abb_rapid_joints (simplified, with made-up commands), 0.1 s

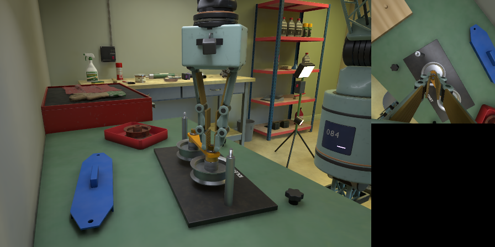R joints -9 41 97 0 41 148, 825 126 124, 0 0 -100, 66 -75 0, 15. Torso joints 160. Camera 1119 573 314, -43 -86 -28, -89 45 0
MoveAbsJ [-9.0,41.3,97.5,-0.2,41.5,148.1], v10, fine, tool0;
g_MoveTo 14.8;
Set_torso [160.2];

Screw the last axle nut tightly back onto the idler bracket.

MoveAbsJ [-9.0,41.3,97.5,-0.1,41.5,149.6], v10, fine, tool0;
g_MoveTo 0.0;
